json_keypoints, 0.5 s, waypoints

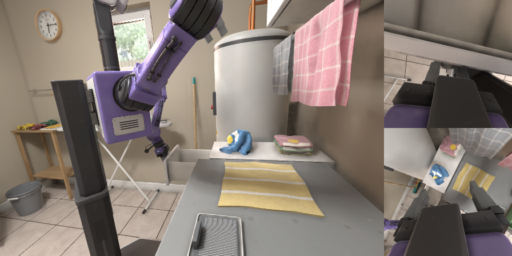R 392 -251 1390, 56 -10 -82, -18 -98 0, 94. L 310 123 746, 27 -25 -93, -69 -72 -1, 33. Base. Camera -96 -803 1222, 52 81 -25, 83 -55 -6
{"right": {"points": [324.2, -238.9, 1488.6, 401.8, -195.3, 1389.9, 381.8, -307.5, 1390.5]}, "left": {"points": [276.9, 153.2, 857.6, 291.2, 104.0, 745.8, 328.1, 142.6, 746.3]}, "base": [0.0, 0.0, 0.000]}

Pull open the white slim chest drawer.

{"right": {"points": [322.8, -239.1, 1488.9, 400.4, -195.6, 1390.3, 380.4, -307.8, 1390.9]}, "left": {"points": [248.6, 185.7, 858.9, 261.6, 140.2, 746.2, 294.3, 174.4, 746.1]}}
